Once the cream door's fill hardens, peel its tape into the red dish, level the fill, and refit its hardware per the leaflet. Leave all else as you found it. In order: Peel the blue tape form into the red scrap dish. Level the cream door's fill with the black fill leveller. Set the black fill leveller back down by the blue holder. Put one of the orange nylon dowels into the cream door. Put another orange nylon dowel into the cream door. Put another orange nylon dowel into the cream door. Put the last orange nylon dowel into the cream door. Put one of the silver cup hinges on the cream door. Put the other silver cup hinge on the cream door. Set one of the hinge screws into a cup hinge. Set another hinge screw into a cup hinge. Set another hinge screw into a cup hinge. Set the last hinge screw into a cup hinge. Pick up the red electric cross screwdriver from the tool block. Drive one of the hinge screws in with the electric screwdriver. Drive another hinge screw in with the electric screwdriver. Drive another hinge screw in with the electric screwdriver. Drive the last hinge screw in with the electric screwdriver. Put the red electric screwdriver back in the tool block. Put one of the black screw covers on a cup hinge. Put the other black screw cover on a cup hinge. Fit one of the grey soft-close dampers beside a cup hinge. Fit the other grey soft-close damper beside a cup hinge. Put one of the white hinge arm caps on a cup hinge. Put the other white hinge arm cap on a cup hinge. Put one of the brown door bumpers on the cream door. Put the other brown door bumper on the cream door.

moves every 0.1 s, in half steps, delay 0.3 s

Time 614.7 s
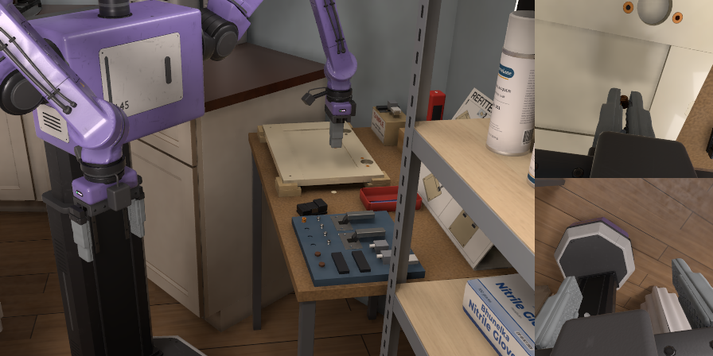C526 R439641479500600500433500425094e384524484 L550667654499600499515499401009e517537647

L539500648501500499497e527554524
L539508646501500499497e534566523
L536520634501500499497e537576522
L527536600501500499497e537578520
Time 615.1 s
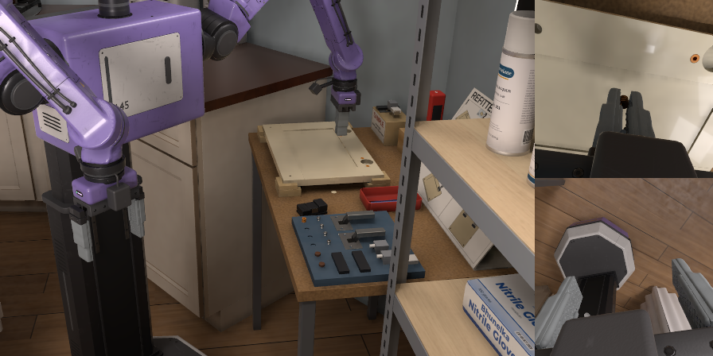C526 R439641479500600500433500425094e384524484 L557667677500600499516499401009e519543652

L517548562501500499497e531570514
L507542527501500499497
L501528510501500499497
hold
